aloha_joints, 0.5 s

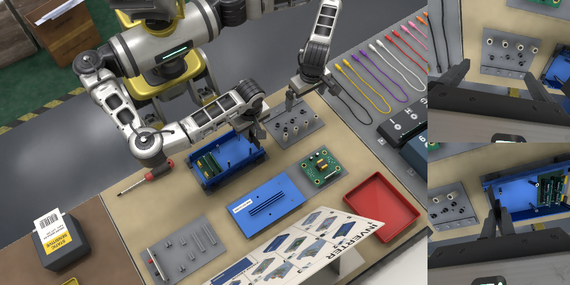R joints 89 -3 -86 90 -91 94 -90, 350 100 107, 0 -1 -100, 5 -100 1, 12. L joints 99 76 -94 124 -85 93 -132, 345 305 121, 0 0 -100, 0 -100 0, 110. Torso joints 346. Base. Camera 835 -209 1155, -43 17 -89, 48 87 -7
[1.735, 1.330, -1.640, 2.173, -1.488, 1.624, -2.298, 1.00, 1.554, -0.052, -1.501, 1.573, -1.586, 1.646, -1.564, 0.11, 0.346, 0.000, 0.000, 0.000]

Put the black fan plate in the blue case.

[1.735, 1.331, -1.639, 2.173, -1.487, 1.623, -2.298, 1.00, 1.546, -0.096, -1.511, 1.550, -1.596, 1.633, -1.546, 0.00, 0.346, 0.000, 0.000, 0.000]
